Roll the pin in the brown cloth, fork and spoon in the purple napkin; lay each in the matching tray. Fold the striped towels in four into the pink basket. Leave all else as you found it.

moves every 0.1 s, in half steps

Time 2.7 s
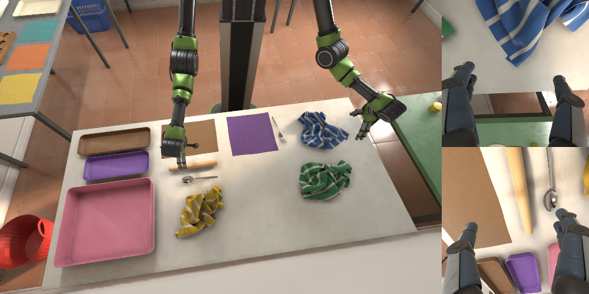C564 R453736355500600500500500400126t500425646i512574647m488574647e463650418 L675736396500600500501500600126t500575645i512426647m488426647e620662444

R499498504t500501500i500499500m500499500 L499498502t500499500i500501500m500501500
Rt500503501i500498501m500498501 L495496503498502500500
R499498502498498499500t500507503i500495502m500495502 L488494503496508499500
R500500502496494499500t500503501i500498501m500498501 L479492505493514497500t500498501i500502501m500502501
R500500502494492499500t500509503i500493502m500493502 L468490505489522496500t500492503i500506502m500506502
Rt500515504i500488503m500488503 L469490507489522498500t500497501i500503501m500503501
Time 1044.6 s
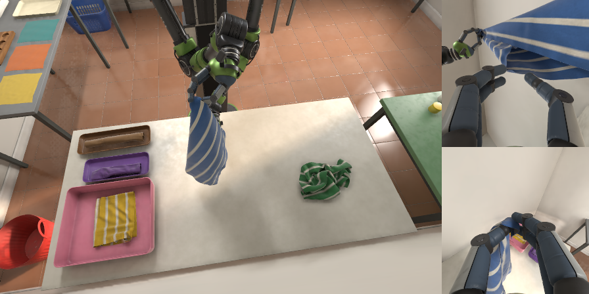C564 R481615343430522432428474565000t500495645i512502648m488502647e469664434 L492707373508433426507575434030t500524646i512477646m488477646e531680480

hold
hold
hold
hold
hold
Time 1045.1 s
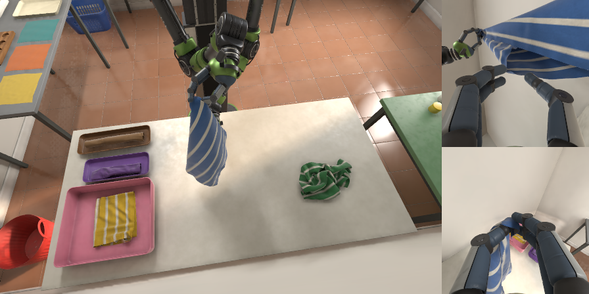C564 R481615343430522432428474565000t500495645i512502648m488502647e469664434 L492707373508433426507575434030t500524646i512477646m488477646e531680480

hold
hold
hold
hold
hold
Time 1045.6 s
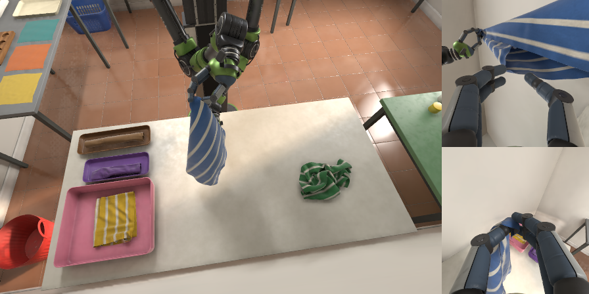C564 R481615343430522432428474565000t500495645i512502648m488502647e469664434 L492707373508433426507575434030t500524646i512477646m488477646e531680480

hold
hold
hold
hold
hold
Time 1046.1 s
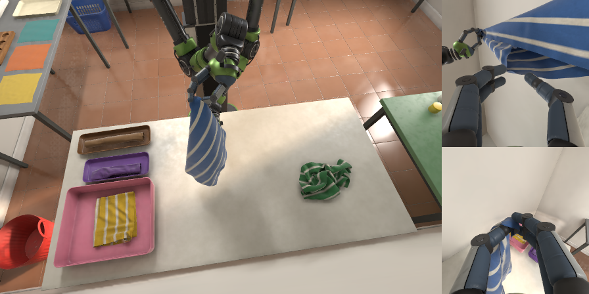C564 R481615343430522432428474565000t500495645i512502648m488502647e469664434 L492707373508433426507575434030t500524646i512477646m488477646e531680480

hold
hold
hold
hold
hold
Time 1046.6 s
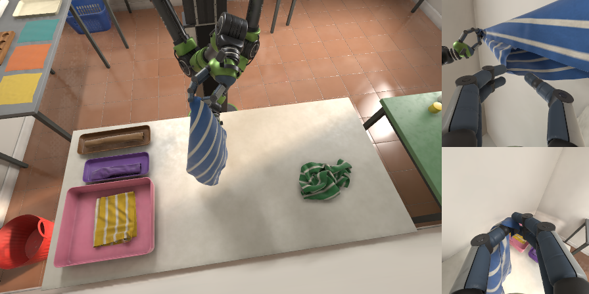C564 R481615343430522432428474565000t500495645i512502648m488502647e469664434 L492707373508433426507575434030t500524646i512477646m488477646e531680480

hold
hold
hold
hold
hold
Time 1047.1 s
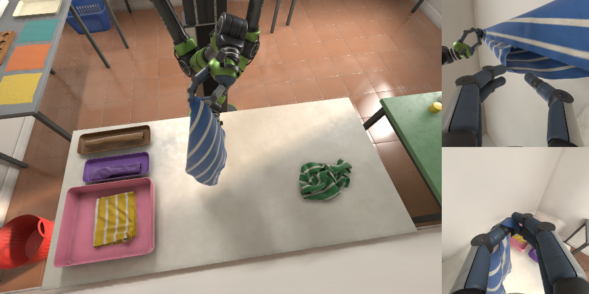C564 R481615343430522432428474565000t500495645i512502648m488502647e469664434 L492707373508433426507575434030t500524646i512477646m488477646e531680480

hold
hold
hold
hold
hold
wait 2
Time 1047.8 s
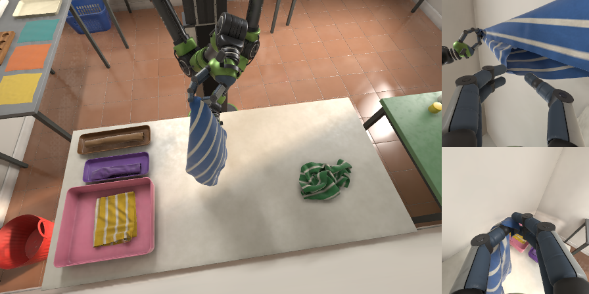C564 R481615343430522432428474565000t500495645i512502648m488502647e469664434 L492707373508433426507575434030t500524646i512477646m488477646e531680480

hold
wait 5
R497498504502500500500 L502500502502504502500
R497498506502498500500 L502500502507508509500
R497496508 L504502503512516516500
R496496510500496502500 L505502505515522521500m500501501
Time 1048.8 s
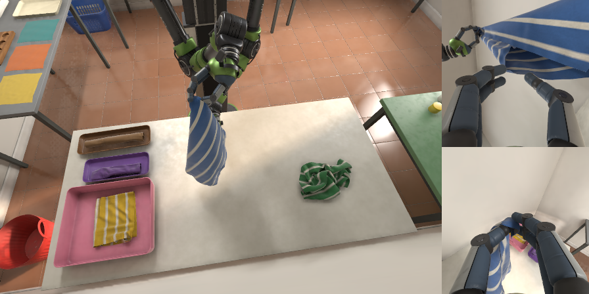C564 R481615344431522431428473564000t500495645i512502648m488502647e469664434 L493707372508436424501577436030t500524646i512477646m488477646e533681482

R494494511 L507504505518526525500
R494494511498496502500 L507504505520528525500m500501500
R494494511498494500500 L505504505522528528500
R494496511498494500500 L506504503522528526500
R492496511498494500500 L506502503522528526500
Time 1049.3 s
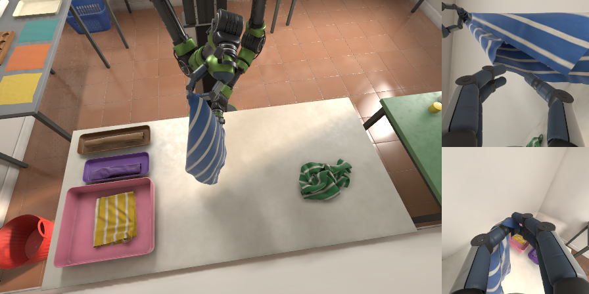C564 R480614345433521429426473562000t500495645i512502648m488502647e467665435 L494708373504448415477583448030t500524646i512477646m488478647e541681492

R492494511 L508502503522526526500
R492494511498496500500 L507502505522526526500
R494494511498496500500 L507504505522524526500
R494494511498494502500 L508504503523524524500
R494494511 L506502503521524523500
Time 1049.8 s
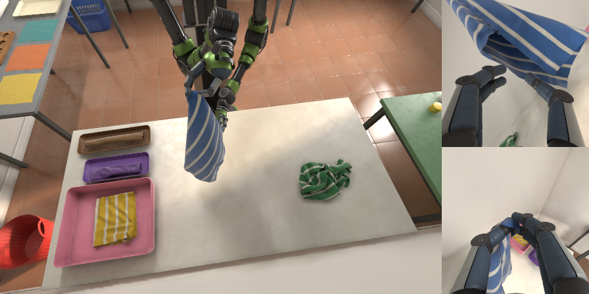C564 R479613347435520426424474560000t500495645i512502648m488502647e466666437 L496710373494464407452583471030t500524646i512477646m488478646e545681500

R492496511498494502500 L506502503523524524500
R492496511 L506502503523522524500
R492496511498494500500 L506502503523522524500
R494494511 L506502503521522523500
R494494511498494500500 L508504503521522523500
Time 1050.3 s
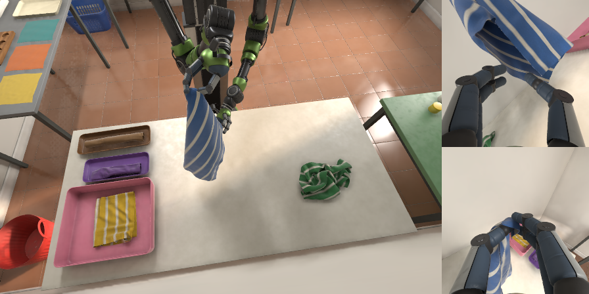C564 R478613349438519424422474557000t500495645i512502648m488502647e464668438 L497711373485477404436576492030t500524646i512477646m488478646e545680504

R494494511 L508502503521522523500
R492494511498496502500 L508504503521522521500
R492494511498496502500 L506504503521522521500
R492496511498494502500 L506502501521522521500
R492496511 L508502501523522522500
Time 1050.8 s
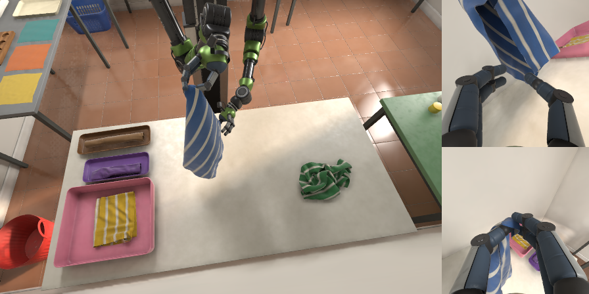C564 R477612351441517421420474554000t500495645i512502648m488502647e463669440 L498713373471489405424563516030t500524646i512477646m488478646e542680504

R492494511498496502500 L508504501523522522500
R494494511498496502500 L508506501521524521500
R494494511498494502500 L506506499521524521500
R494494511 L508504499521524521500t500499499
R492496511498496502500 L508504501521526521500i500501500
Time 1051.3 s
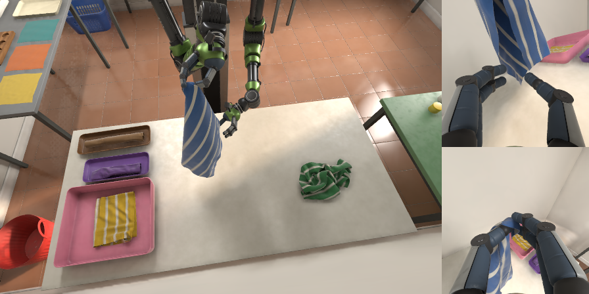C564 R476611352444516419418474552000t500495645i512502648m488502647e461670441 L500714373456499410420546539030t500524646i512477646m488478646e540681499

R494496511498496502500 L508504501523528522500t500499500
R494494511498494502500 L508504501523530520500
R494494511 L508504499523530520500
R492494511498496502500 L508504499523532520500
R492496511498496502500 L508504499525534522500
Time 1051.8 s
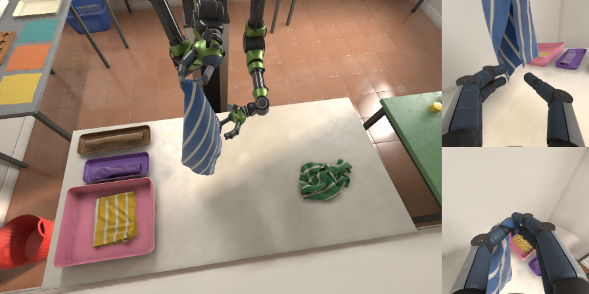C564 R475610354446514417417474549000t500495645i512502648m488502647e460671442 L501715373437505422425525561028t500523646i512478646m488478646e540681488

R492494511498494502500 L508504499527534522500
R495496509 L506504499525534520500
R495496509 L504504499522528518500
R497496508498498500500 L502502498518522513500
R497496506 L502500500511514508500
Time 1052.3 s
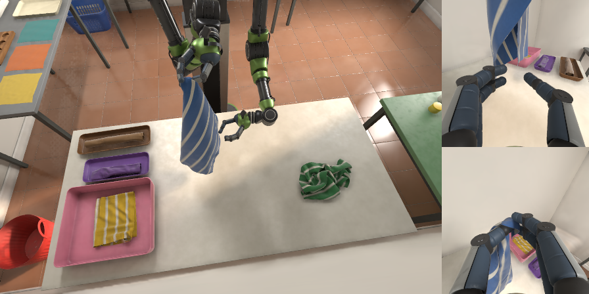C564 R474610355448513415416474547000t500495645i512502648m488502647e459672444 L502717373421507439439503579028t500523646i512478646m488478646e543679472

hold
hold
hold
hold
hold
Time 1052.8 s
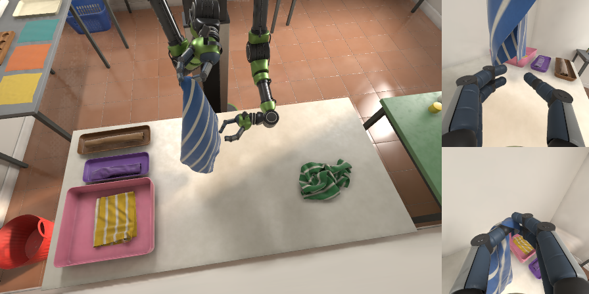C564 R474609356449513415416474547000t500495645i512502648m488502647e459672444 L503717373419507442442501581028t500523646i512478646m488478646e544679470

hold
R498500502
hold
hold
hold
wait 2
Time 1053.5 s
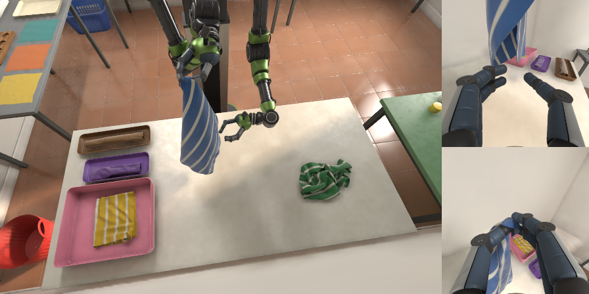C564 R474609355449513415416474547000t500495645i512502648m488502647e458672444 L503717373419507442442501581028t500523646i512478646m488478646e544679470

hold
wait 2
L494500499m500501500
L487500494502502502500t500499500i500499500m500499500
L478500488500504502500t500496499i500502500m500502500
R498498502 L471500481498506502500t500499500
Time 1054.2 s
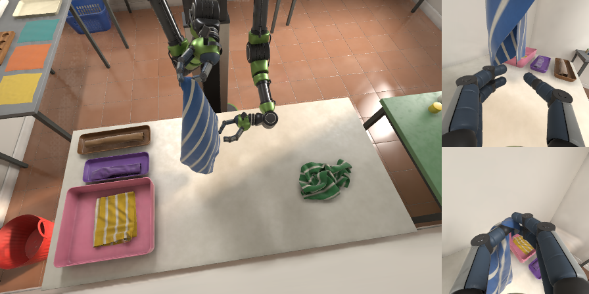C564 R474609356449513415416474547000t500495645i512502648m488502647e458672444 L501717372418506442442500582027t500522645i512478646m488478646e544679468

L465500476497506504500t500497499
L463500476497506504500t500501500
L463500476497506504500
L463502478498506502500
L471500481498504502500
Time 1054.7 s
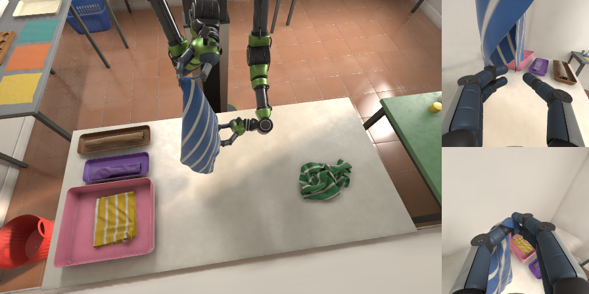C564 R474609355449513415416474547000t500495645i512502648m488502647e458672444 L494717367416503446446500584025t500521645i512480646m488479646e543676459

L478500488500504502500
L487500494
hold
hold
hold
L496498501i500499500
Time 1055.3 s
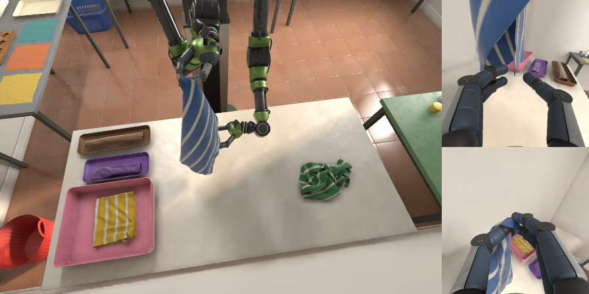C564 R474609355449513415416474547000t500495645i512502648m488502647e458672444 L491718365415502447447500585025t500522645i512480646m488479646e542674455

L490498498t500497500i500502500m500502500
L483498493t500501500i500499500m500499500
L478498488t500497500i500502500m500502500
L474498488t500500501i500500501m500501500
L474498486m500501500
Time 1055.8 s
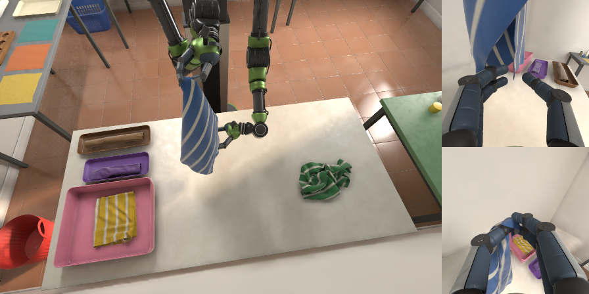C564 R474609355449513415416474547000t500495645i512502648m488502647e458672444 L487717363415502448447500585022t500520645i512480646m488481646e541673453

L472498486t500501500
L472498486i500501500
L472498486
L474498488
L477498490
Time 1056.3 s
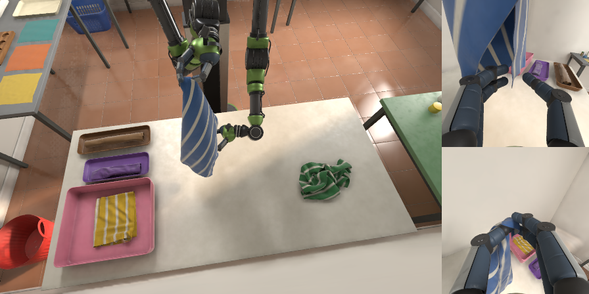C564 R474609355449513415416474547000t500495645i512502648m488502647e458672444 L482718360415502447447499585023t500521645i512481647m488481646e539671448

L483498493
hold
hold
hold
hold
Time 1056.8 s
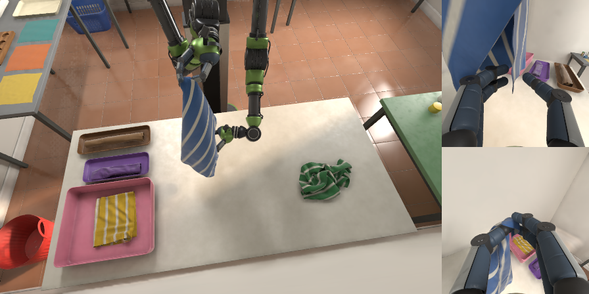C564 R474609355449513415416474547000t500495645i512502648m488502647e458672444 L480718358415502447447500585023t500521645i512481647m488481646e538670446

hold
hold
hold
hold
hold
hold
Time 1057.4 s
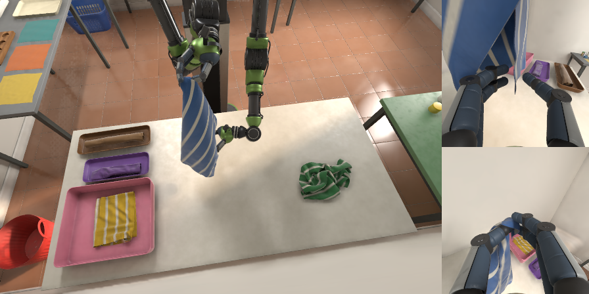C564 R474609355449513415416474547000t500495645i512502648m488502647e458672444 L480718358415502447447500585023t500521645i512481647m488481646e538670446

hold
hold
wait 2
Li500501500
L501496504t500496499i500504499m500502499
L503494505t500498500i500502500m500502500
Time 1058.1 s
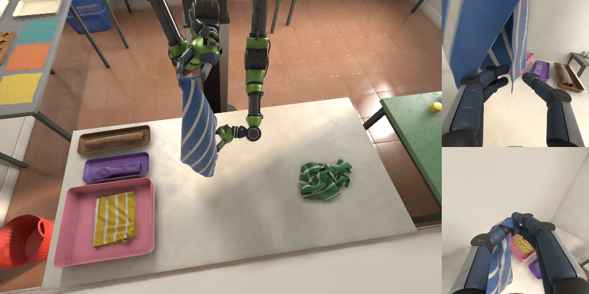C564 R474609355449513415416474547000t500495645i512502648m488502647e458672444 L480717358415502447447500585020t500519645i512483647m488482646e538670446

L505494505t500497499i500503499
L505494507t500499501i500501500
L505494507t500498499i500503499
Lt500499500i500500501m500501500
L503496505t500497499i500503499m500503499
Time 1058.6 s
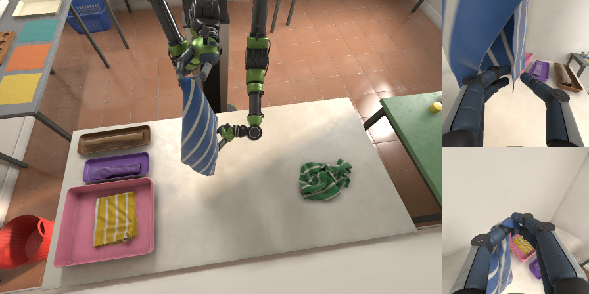C564 R474609355449513415416474547000t500495645i512502648m488502647e458672444 L481717359415502447447500585016t500517645i512485646m488483646e539671448

Lt500500501i500499501m500501501
Lt500498499i500502499m500502499
Lt500501501i500499501m500500501
Li500499500
hold
hold
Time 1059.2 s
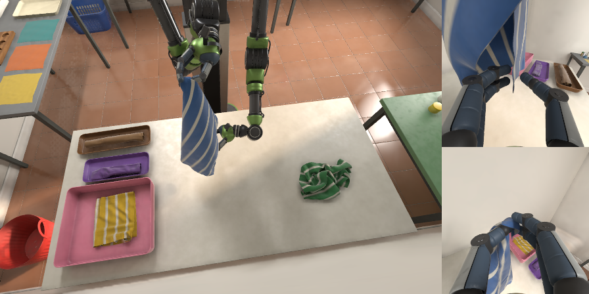C564 R474609355449513415416474547000t500495645i512502648m488502647e458672444 L481716359415502447447500585016t500517645i512484646m488484647e539672449

hold
Lt500495500i500505500m500506500
hold
Lt500495500m500506500
Lt500495500i500505500m500506500
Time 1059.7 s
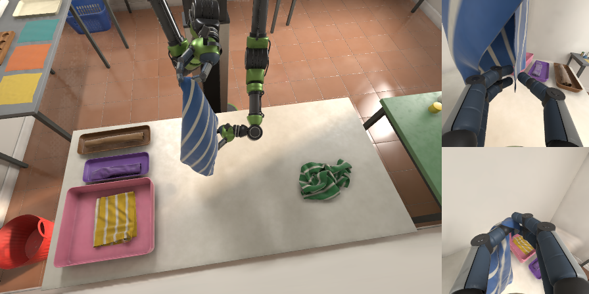C564 R474609355449513415416474547000t500495645i512502648m488502647e458672444 L481716359415502447447500585007t500512646i512488646m488489647e539672449

Lt500495500i500505500m500506500
Lt500495500i500505500m500506499
Lt500495500i500505500m500506499
Lt500494500i500505500m500506500
Lt500493499i500506499
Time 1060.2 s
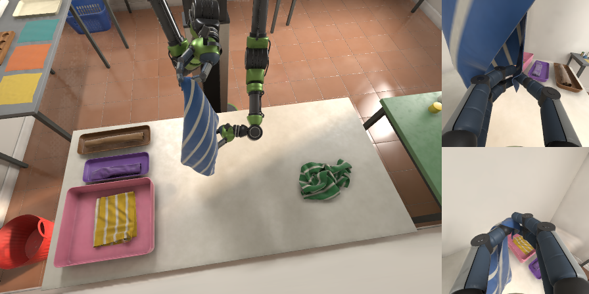C564 R474609355449513415416474547000t500495645i512502648m488502647e458672444 L481716359415502447447500585000t500508647i512493648m488494648e539672449

Lt500498499i500507499m500506499
Lt500491496i500507497m500508496
Lt500484492i500512494m500513493
Lt500477488i500515492m500517491
hold
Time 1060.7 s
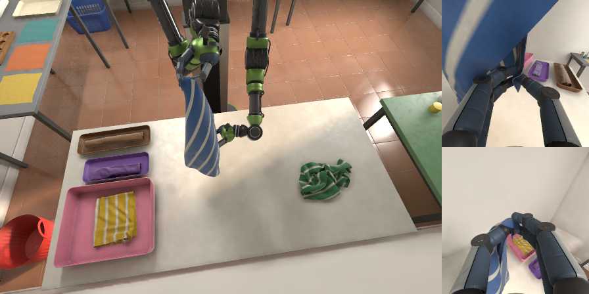C564 R474609355449513415416474547000t500495645i512502648m488502647e458672444 L481716359415502447447500585000t500507647i512496647m488495648e539672449

Lt500479489
hold
hold
hold
hold
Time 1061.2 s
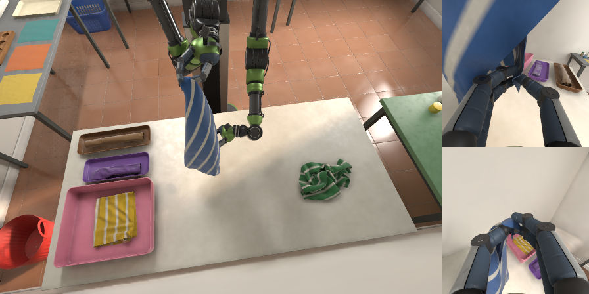C564 R474609355449513415416474547000t500495645i512502648m488502647e458672444 L481716359415502447447500585000t500507646i512496647m488495648e539672449

hold
hold
hold
hold
hold
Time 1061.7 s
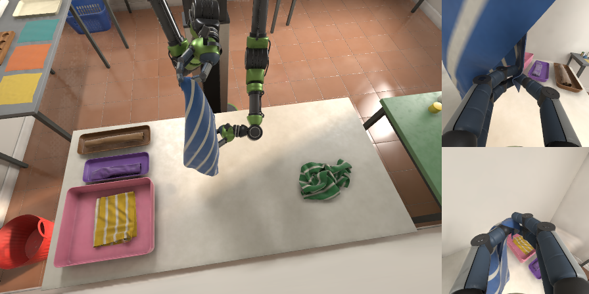C564 R474609355449513415416474547000t500495645i512502648m488502647e458672444 L481716359415502447447500585000t500507646i512496647m488495648e539672449

hold
hold
hold
hold
hold
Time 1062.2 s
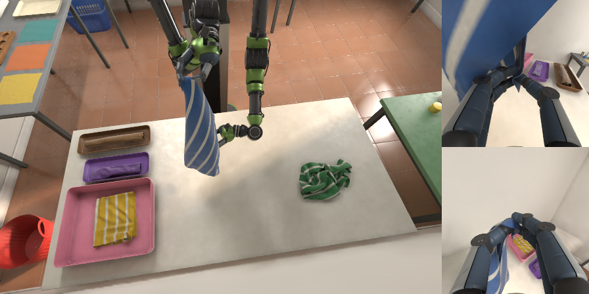C564 R474609355449513415416474547000t500495645i512502648m488502647e458672444 L481716359415502447447500585000t500507646i512496647m488495648e539672449

hold
hold
hold
R498502502496498497500 L501498506498498498500
R496504501493496493500 L504498511498494498500
R494510501486492484500 L511498520495492495500
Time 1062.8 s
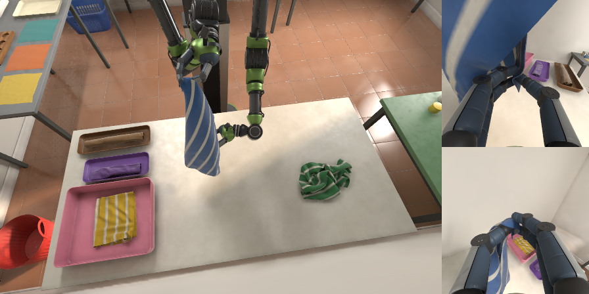C564 R474610355450512414415476547000t500495645i512502648m488502647e457673445 L481716360416503447447500585000t500507646i512496647m488495648e539672450

R490512502481488477500 L514498526493490495500
R488516502478486470500 L518496529491488495500
R488516500479484468500 L519496531491486495500
R488518500479484466500 L521496532491486493500
R488518500481482467500 L521496532493486493500
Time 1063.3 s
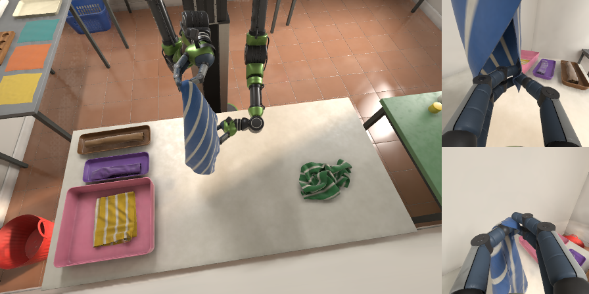C564 R472613355460509409408500540000t500495645i512503648m488502647e447678453 L485716365421503439440508579000t500507646i512496647m488495648e540678464

R488520500483482467500 L522494530493486493500
R490520500485482467500 L522494530493486493500
R488518500487484466500 L522492528493486493500
R488518500489484466500 L522492528495488493500
R490518500491484466500 L523492524495488493500
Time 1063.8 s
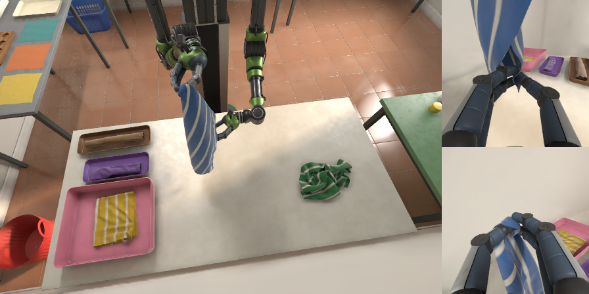C564 R470617354474507404407526527000t500495645i512503648m488502647e437681463 L490715371427504432433515572000t500507646i512496647m488495648e540680477

R490518500493486467500 L523492522497488493500
R490518500497486469500 L523492520497488493500
R490516500499486469500 L523492520497488493500
R490516500502488472500 L524492516495488493500
R490516500504488472500 L524492512495490493500
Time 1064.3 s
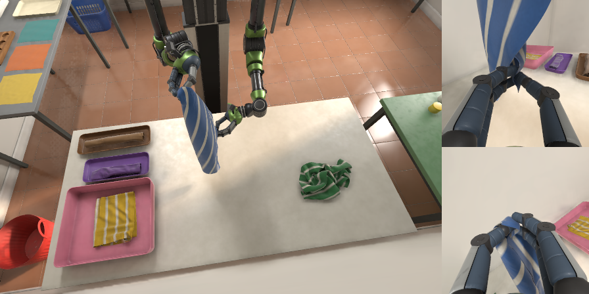C564 R469621353486510401414547517000t500495645i512503648m488502647e433681470 L496714374434506425427520566000t500507646i512496647m488495648e540681487

R492516501506488475500 L525492510495490493500
R490516500508486477500 L527490508497490493500
R490516502508486477500 L527490508497490491500
R490516502508486477500 L525490508497490491500
R490514502508486477500 L525488506495490491500
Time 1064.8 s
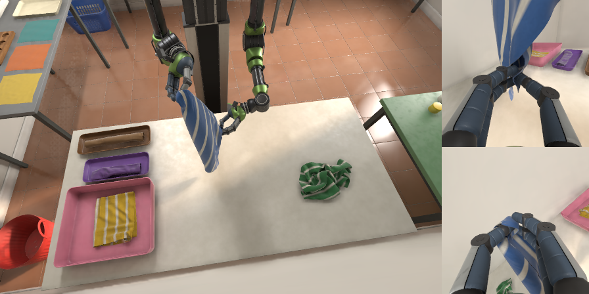C564 R467625353498516401422561512000t500495645i512503648m488501647e431681473 L501712376440508421424526560000t500507646i512496647m488495648e540681493

R491514503508484477500 L525488506495490491500
R491516503506484475500 L528488504493490491500
R490516502506484475500 L526486504494490489500
R490516502506484475500 L525486506494490489500
R490514502506484475500 L527484506496490489500
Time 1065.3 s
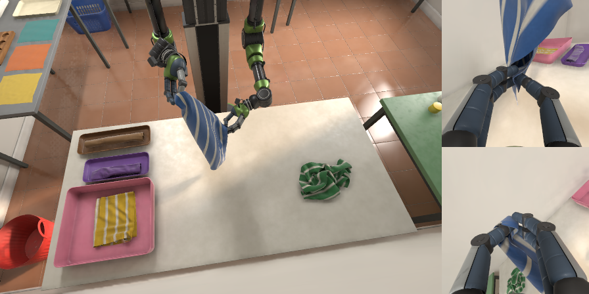C564 R465629353513520403433574507000t500495645i512503648m488501647e430681476 L507710376446509416422533553000t500507646i512496647m488495648e539681497

R491516503504484474500 L527484506494490489500
R491516503504486472500 L527484506494492487500
R491516503504486472500 L525484506494492487500
R491516503504488472500 L528482504494492487500
R491516503502488472500 L528482504494490487500
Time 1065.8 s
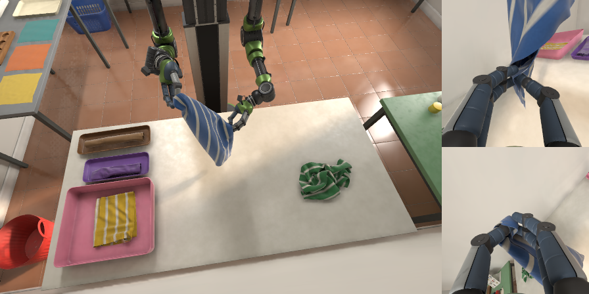C564 R464633353527520406448585503000t500495645i512503648m488501647e430681480 L513706377452510413423542547000t500506646i512496647m488495648e538681501

R491516503502490474500 L526482504494490487500
R493510503503492480500 L518486503
R496504501502496490500
hold
hold
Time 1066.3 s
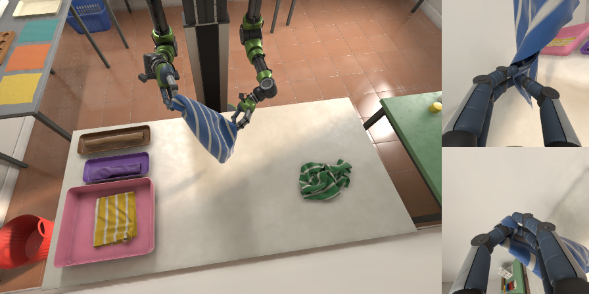C564 R463635353534517408459591502000t500495645i512503648m488501647e430681481 L516704377457510410423548543000t500506646i512496647m488495648e537680504

hold
L499498504
hold
hold
R501498504
